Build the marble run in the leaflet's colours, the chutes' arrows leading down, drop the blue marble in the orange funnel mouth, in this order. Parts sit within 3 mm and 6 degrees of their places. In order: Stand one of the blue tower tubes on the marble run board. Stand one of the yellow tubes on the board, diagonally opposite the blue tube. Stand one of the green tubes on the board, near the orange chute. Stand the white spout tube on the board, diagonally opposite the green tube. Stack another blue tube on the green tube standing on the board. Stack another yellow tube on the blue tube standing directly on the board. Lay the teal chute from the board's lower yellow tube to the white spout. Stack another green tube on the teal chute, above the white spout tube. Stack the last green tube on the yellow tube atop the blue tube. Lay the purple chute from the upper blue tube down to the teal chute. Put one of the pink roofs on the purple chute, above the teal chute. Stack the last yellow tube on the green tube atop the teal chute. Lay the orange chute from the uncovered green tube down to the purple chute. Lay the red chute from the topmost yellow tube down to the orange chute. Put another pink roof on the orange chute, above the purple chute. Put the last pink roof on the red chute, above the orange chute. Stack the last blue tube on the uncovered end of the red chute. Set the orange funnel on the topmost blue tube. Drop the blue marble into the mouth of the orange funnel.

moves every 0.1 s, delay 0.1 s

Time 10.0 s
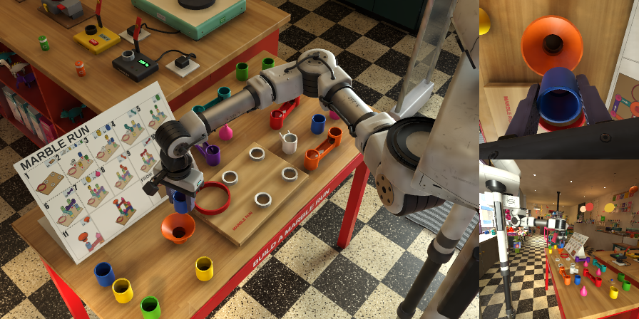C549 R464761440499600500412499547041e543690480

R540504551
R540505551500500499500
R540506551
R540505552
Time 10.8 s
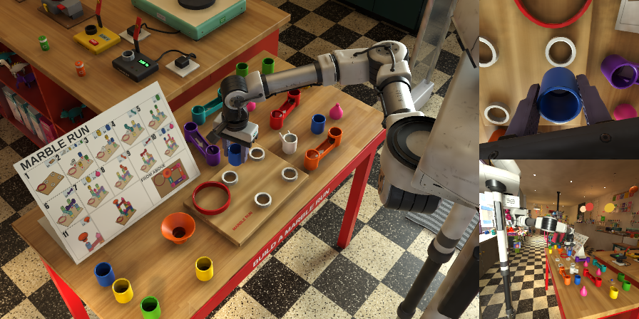C549 R498766485499600500412499547041e585689487

R529507537
R523508530
R517508521
R511509514
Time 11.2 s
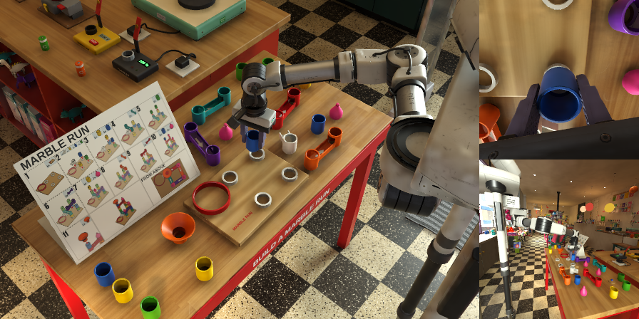C549 R509769499499600500412500547041e596690485

R505506507
hold
hold
hold
R500501498
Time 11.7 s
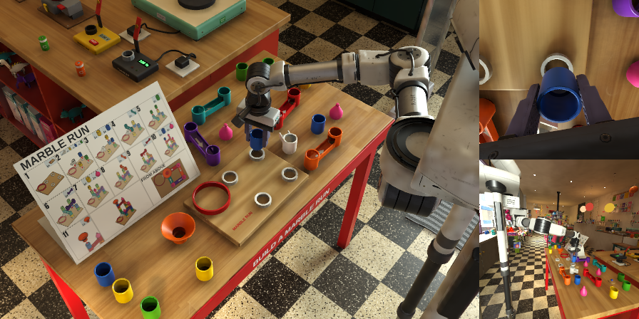C549 R511771502499600500412499547041e598691485

R500504496
R501509497
R500512499
R500511500
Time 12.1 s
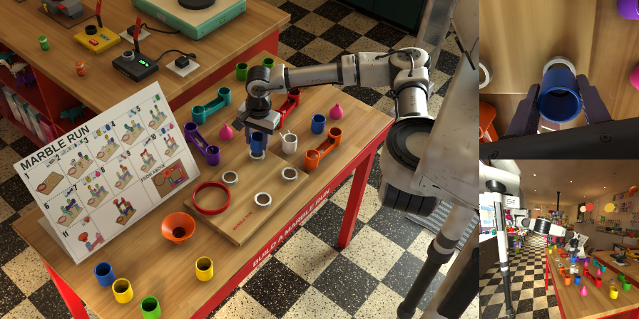C549 R512773501499600500412500547041e598692485

R500507499
R500505500
R500505500
R500505500
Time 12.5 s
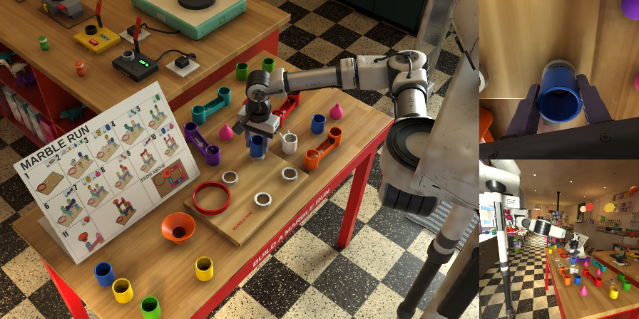C549 R511776501499600500412499547041e597694485

R500505500
R500505500
R500504500
hold
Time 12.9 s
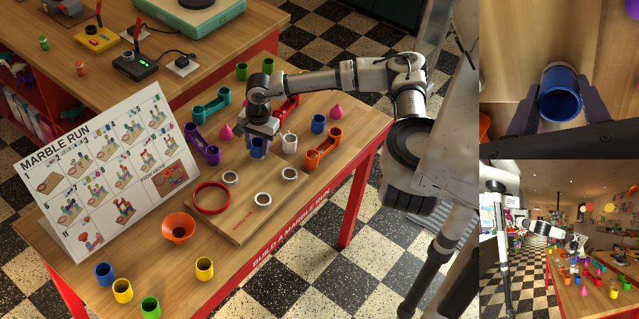C549 R512778501499600500412499547041e597695485

hold
R500501500500500500527
hold
hold
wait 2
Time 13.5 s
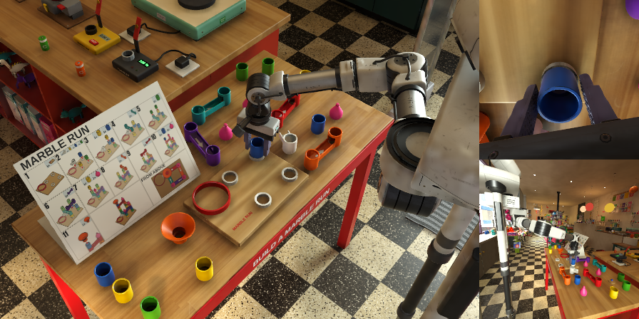C549 R512779501499600500412499547047e597695485

hold
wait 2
R500493500
R500479500
R496470491
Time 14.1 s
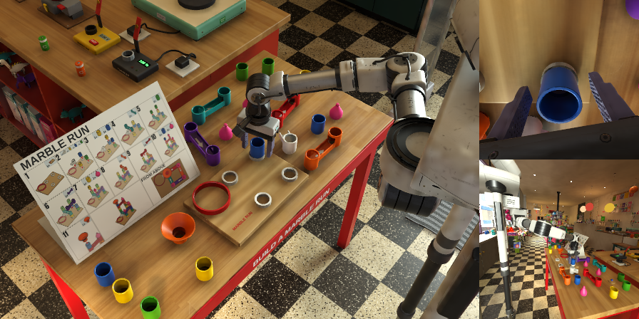C549 R511778501499600500412499547068e597695485

R491471475
R484480457
R480490445e486499503
R478497439
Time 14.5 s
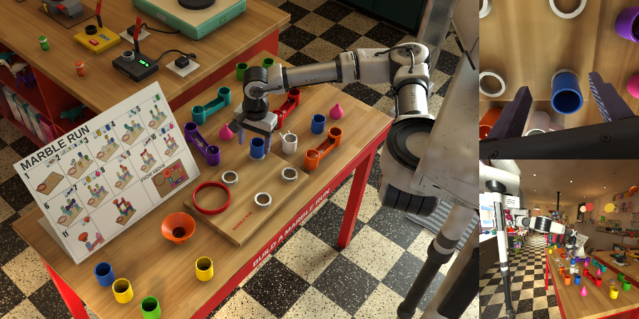C549 R509768494499600500412499547068e596689485

R477500437
R477500437
R477501437499500500500
R478501438
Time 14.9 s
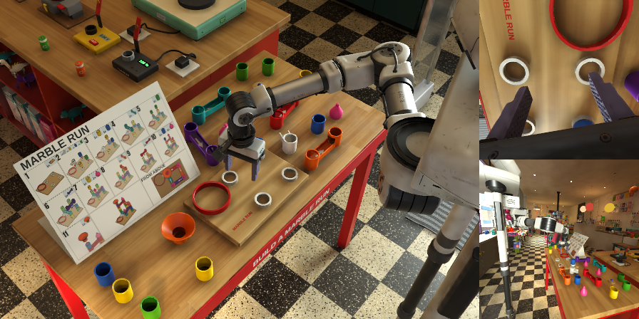C549 R499766466499600500412499547068e585690487

R478501437e453509498
R477501438e449510495
R477502438e447510492
R478502439e446510488
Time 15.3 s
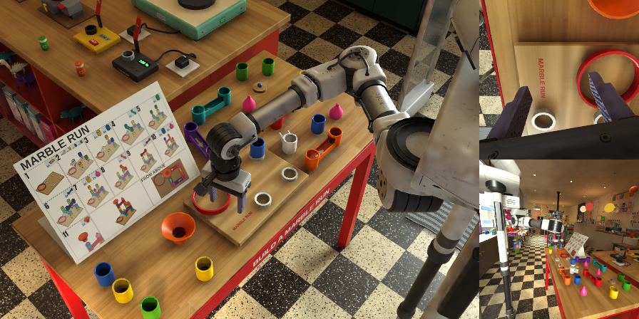C549 R490766440499600500412500547068e566693486

R479503442e448511485
R482504450
R485505458
R488506468
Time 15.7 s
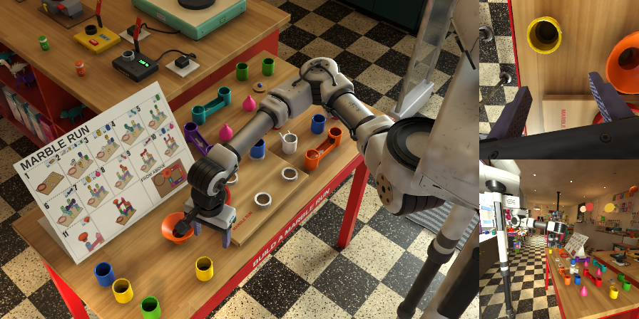C549 R482767416500600499412500547068e544697480

R492508478
R495507488
R498503495
hold
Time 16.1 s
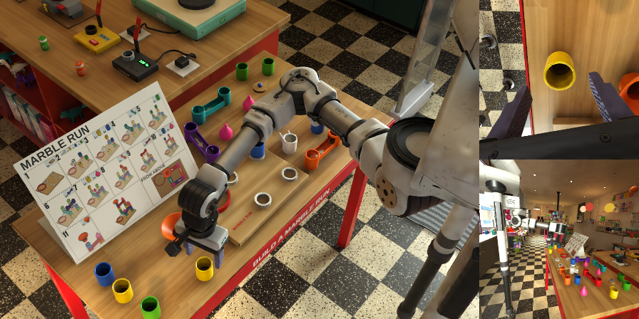C549 R478770406500600499412500547068e534699475

R500500500
hold
R500506500
R500517500
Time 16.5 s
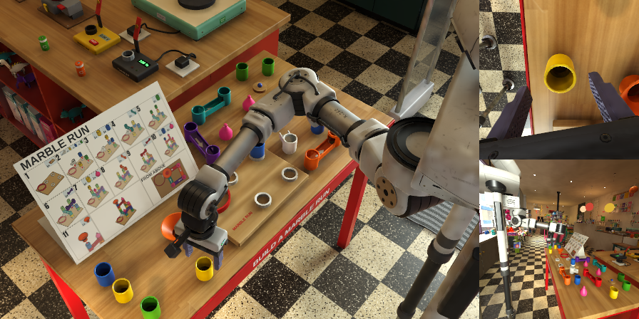C549 R478770406499600499412500547068e534699475

R499525500
R500528500
R500524500
R500517500
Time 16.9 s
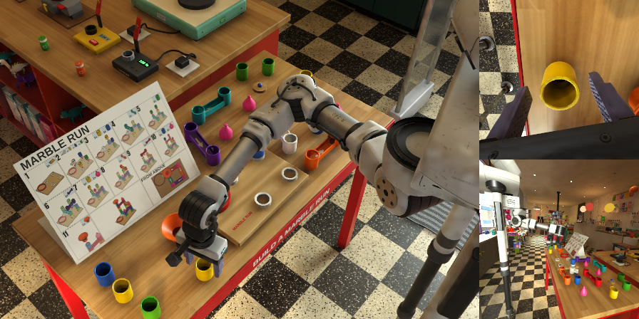C549 R478780405500600499412500547068e534703474

R500510500
hold
hold
hold
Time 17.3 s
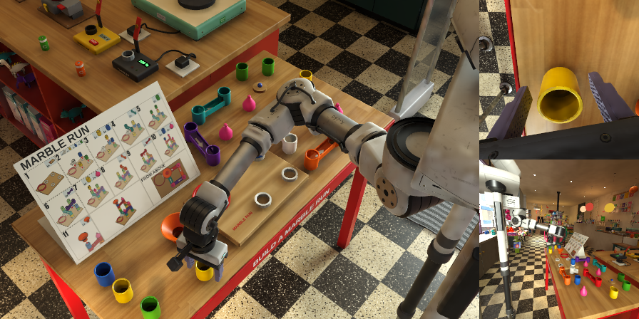C549 R478784405500600499412500547068e534706474

R500500500500500500460
R500500500500500500460
R500500500500500500460
R500500500500500500460
R500500500500500500460
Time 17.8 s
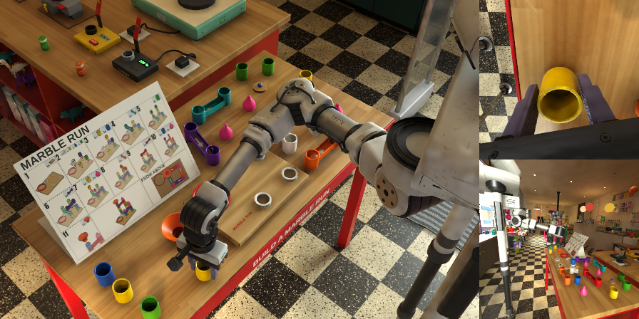C549 R478784405500600499412500547045e534706474

R500500500500500500490
R502493503500500500490
R505482507500500500490e510494507
R512474518
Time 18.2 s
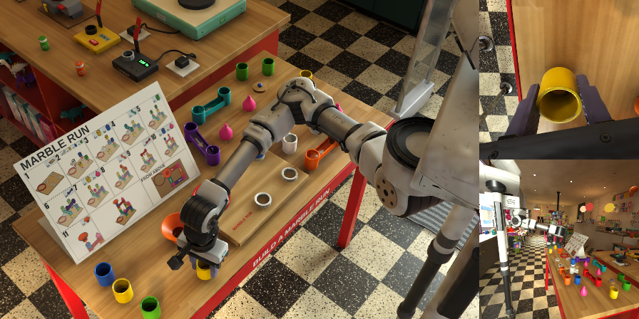C549 R478782406500600499412500547041e534705474

R523474533
R532479545
R536484551
R538488553
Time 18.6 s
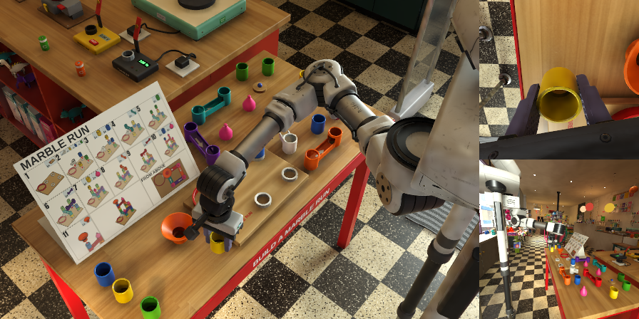C549 R488772421499600499412499547041e549699482

R538491554e567484511
R537493552e565488505
R535495549
R531497544
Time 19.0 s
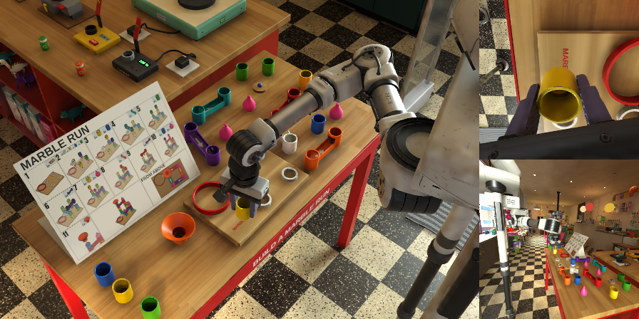C549 R501769440499600499412499547041e577692487

R526499537
R520502528
R514505520
R508506512
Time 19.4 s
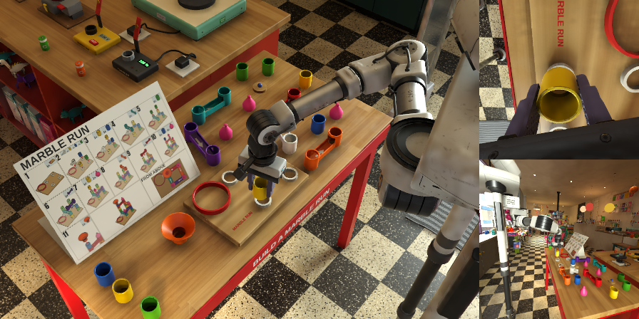C549 R512768456499600499412499547041e595688486

hold
R501501501
hold
hold
R500506499
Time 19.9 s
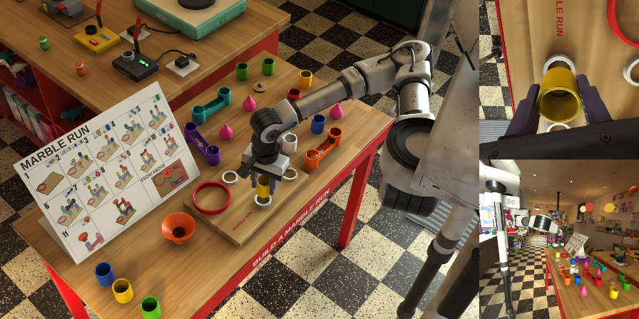C549 R515770459499600500412499547041e598688485

R499512499
R499514499
R500511500
R500508500
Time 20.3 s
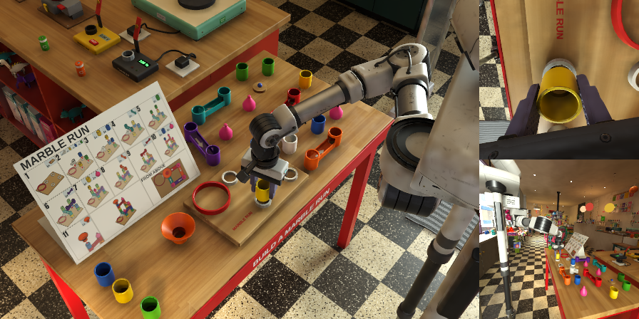C549 R514774458499600499412499547041e597690485

R500506500
R500505500
R500505500
R500504500
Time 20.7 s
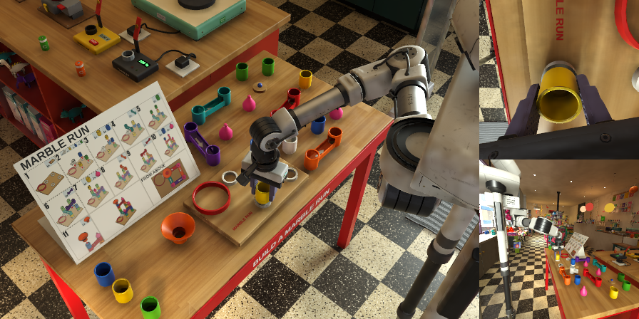C549 R514777458499600499412499547041e597691485

R500504500
hold
hold
R500501500500500500527
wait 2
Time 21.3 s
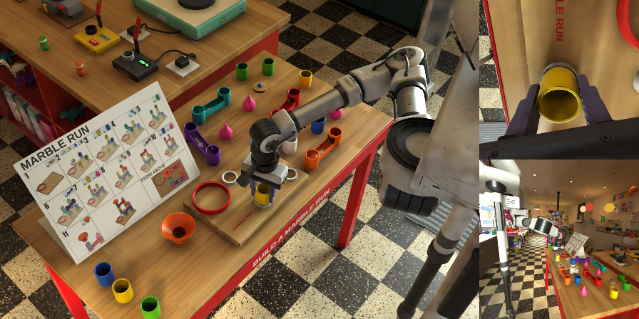C549 R514778458499600499412499547041e597692485

hold
hold
hold
R500497500
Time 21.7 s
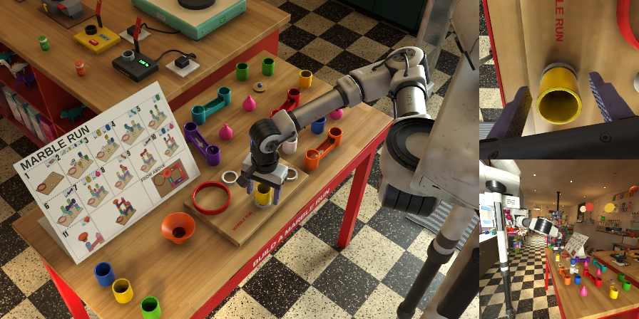C549 R514778458499600499412499547068e597692485

R500486500
R498473497e502488500
R488470485500498500500e488489503
R475475472500496500500e468493506
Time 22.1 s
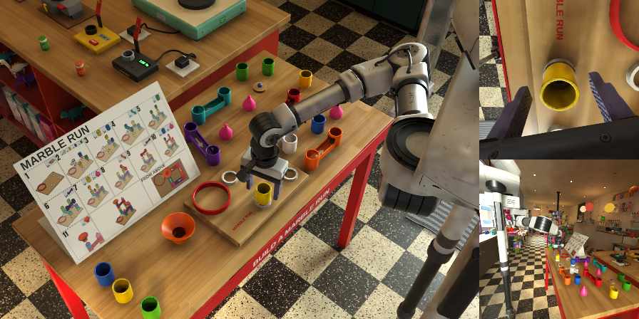C549 R514771458499600500412499547068e597689485

R464485459500494500500e449499507
R458493452500492500500e436506504
R456499448500490500500
R456500448500489500500
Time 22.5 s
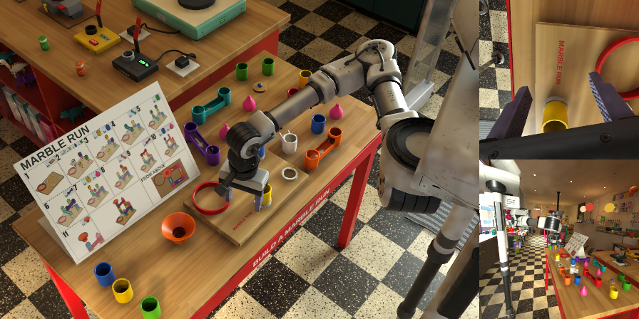C549 R501766443499600500408499540068e578689487

R456501448500489500500
R456501448500488500500
R456501449500488501500
R456500449500488501500
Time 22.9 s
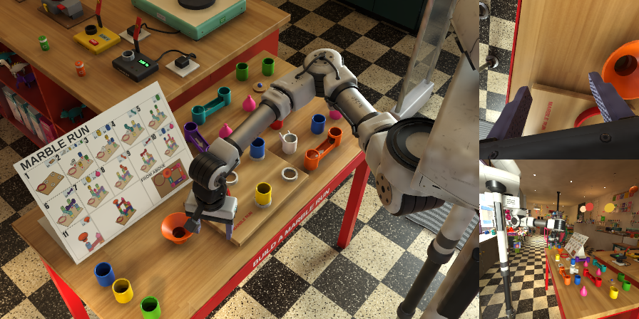C549 R483766421500600500403500524068e548691482

R456501449499488501500e441509466
R456501449499489500500e445508463
R459503451500491500500e451508461
R461503455500492501500
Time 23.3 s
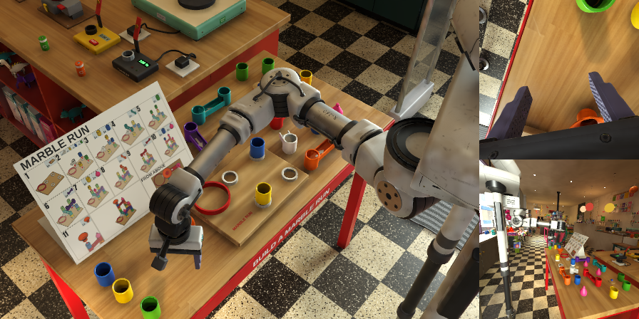C549 R463767398501600499400501506068e523694468

R467504462500494501500
R473506470500495501500
R480507479
R487508486
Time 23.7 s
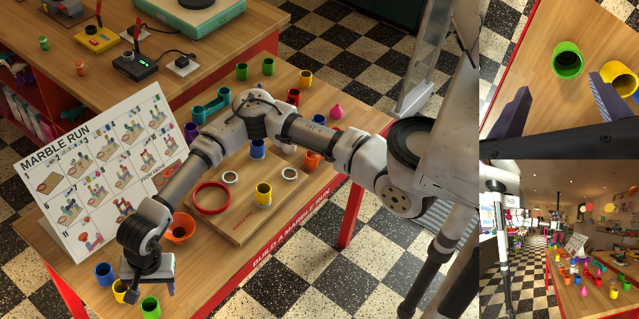C549 R452769384501600500400501498068e507696453

R494505493
R498502498
hold
R500500500500499500500
hold
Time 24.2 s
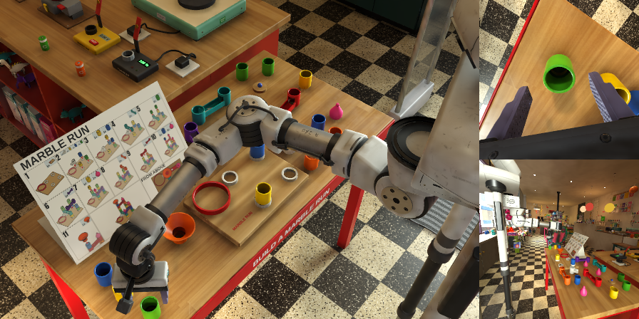C549 R448771380500600500400500497068e504697449

hold
R500512501
R500523501
R501529500
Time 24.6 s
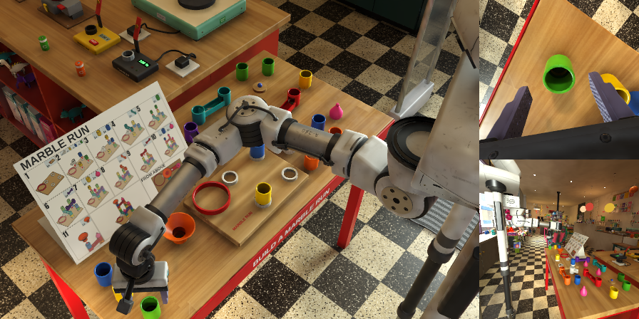C549 R448772380500600500400500496068e504698448

R500527500
R500521500
R500513501
R500506501
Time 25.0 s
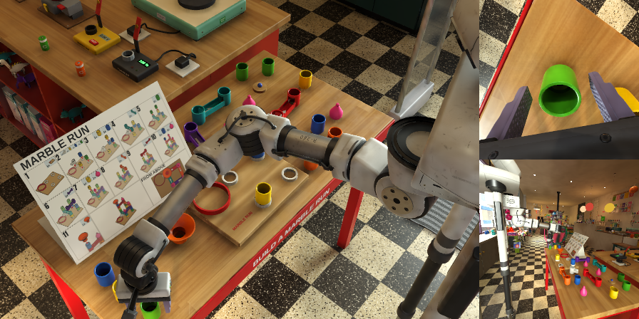C549 R449783380501600500400501496068e504703447

hold
hold
hold
R500500500499500500460
R500500500499500500460
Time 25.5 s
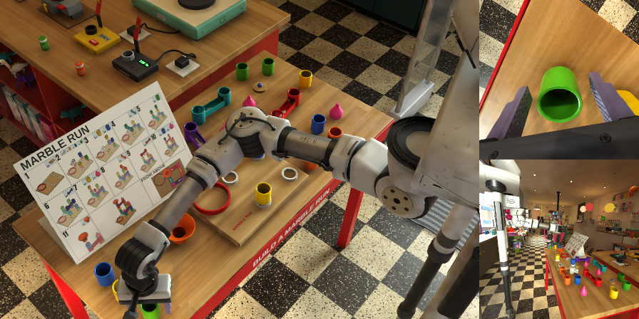C549 R449785380500600500400500496068e504704447

R500500500500500500460
R500500500500500500460
R500500500500500500460
R500500500500500500490
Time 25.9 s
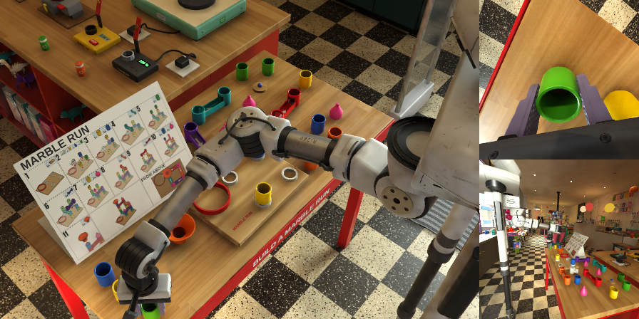C549 R448785380500600499400500496041e505704447

R502494502500500500490
R505482506500500500490
R513474515
R524473528
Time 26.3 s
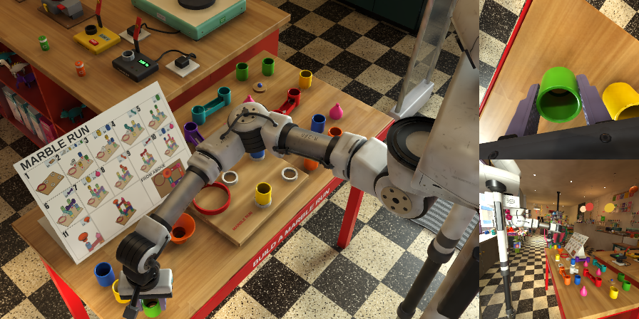C549 R450780382500600499400500496041e505702449

R533476539
R539480545e542489543
R541485547
R542487549
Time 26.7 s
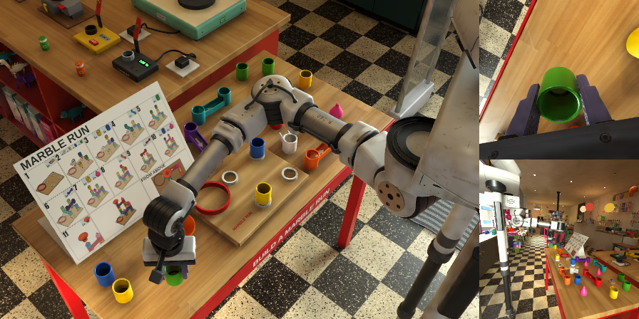C549 R464770398499600499400499496041e518696464

R542489549
R542489549
R542490549
R542490549e564488522
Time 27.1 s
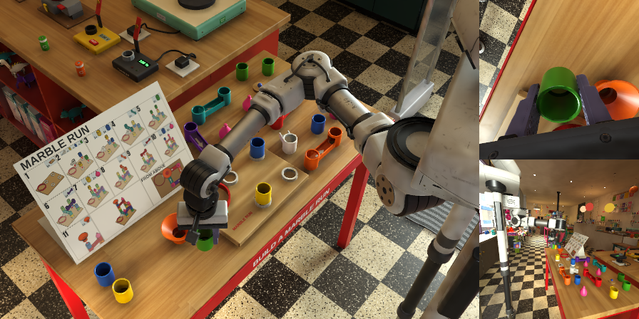C549 R480765418499600499400499496041e541691479

R542490549e568490517
R542489549
R542489549
R542490548
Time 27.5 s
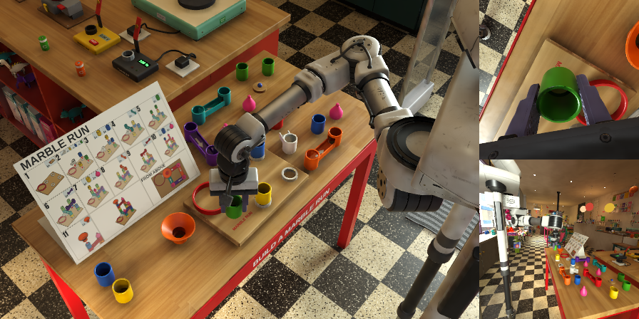C549 R495761436499600499400499496041e569686487

R542490548
R542490548e562490489
R542493549e559493485
R542497549e555494482
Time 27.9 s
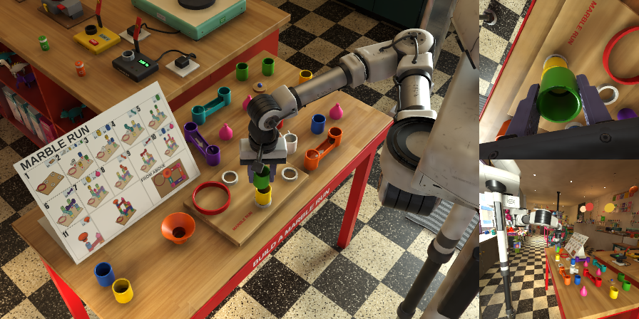C549 R515757458499600499400499496041e597680485

R539504546e548497482
R535514541e535504485
R528523533e525510489
R519529522
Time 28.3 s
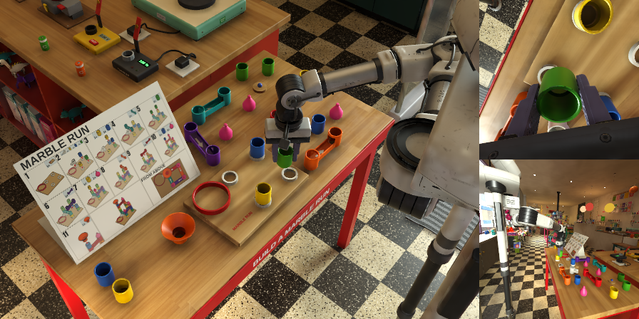C549 R530760477499600499400499496041e617679478

R510528512
R504522505
R501515502
hold
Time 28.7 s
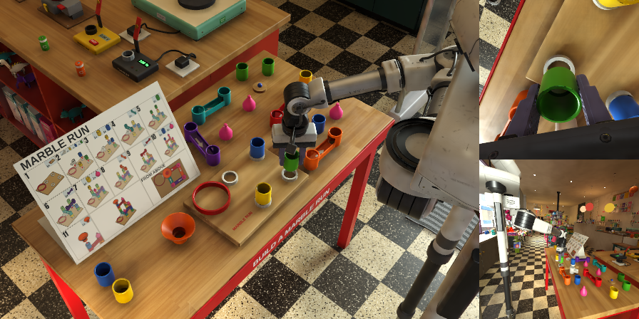C549 R534771481499600499400499496041e621685476

hold
hold
R500505499
R500510499
R500511499
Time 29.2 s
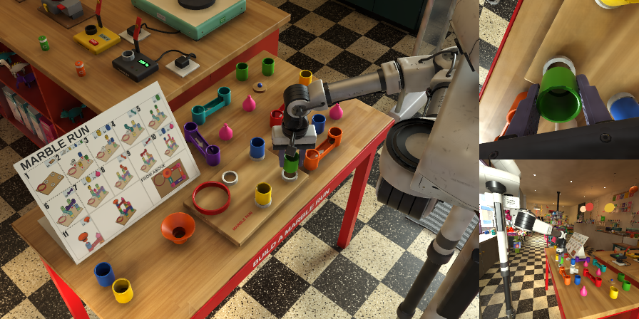C549 R534772481499600500400499496041e620686477

R500508500501500500500
R500506500
R500506500
R500506500
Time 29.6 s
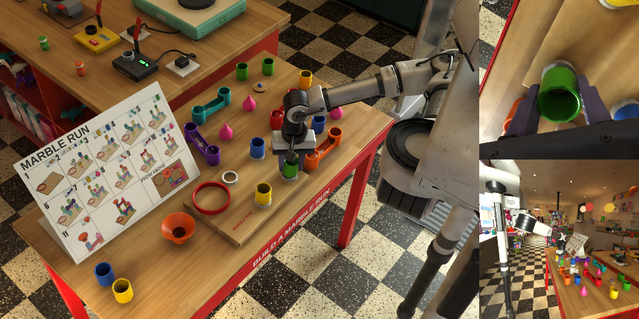C549 R534776481499600500400499496041e620688477

R500505500
R500504500
R500504500
hold
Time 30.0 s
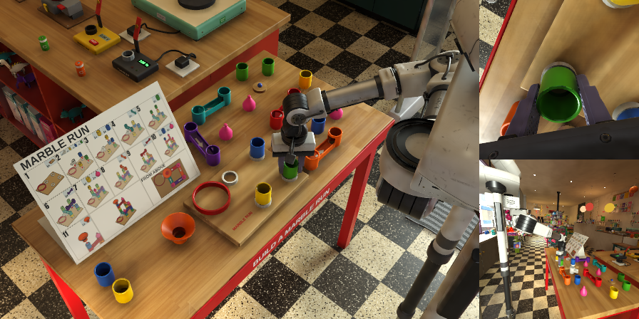C549 R534778481499600500400499496041e619689477

hold
R500500500
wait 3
R500500500500500500515
hold
hold
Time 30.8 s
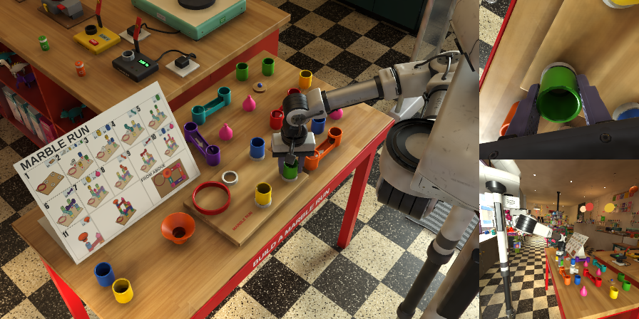C549 R534778481499600500400499496041e619689477

hold
R500495500
R500484500499500500500
R501474502499505500500
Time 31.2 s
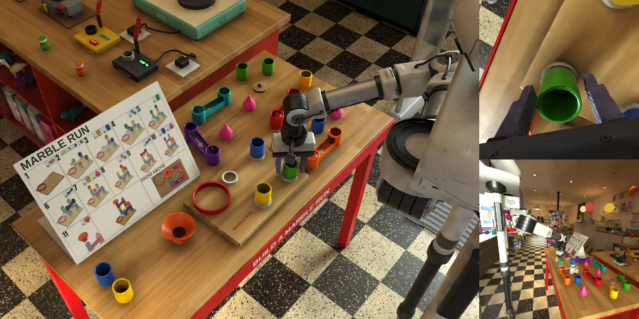C549 R534778481499600500400499496056e619689477

R501471507500515500500
R501475511500525500500
R501484515500533500500
R501492516500538500500e503501499
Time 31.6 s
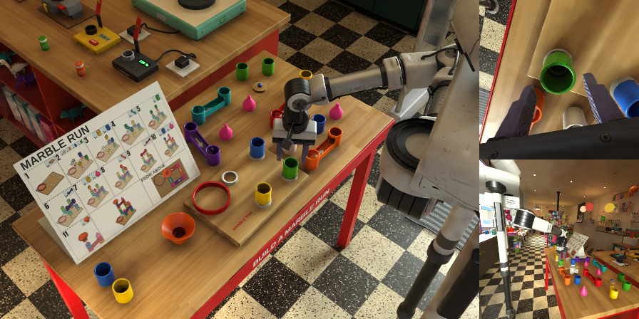C549 R534768483499600500401499510056e621683476

R501496516500539500500e500506500
R501497515500539500500
R501497514500539500500
R501497514500539500500
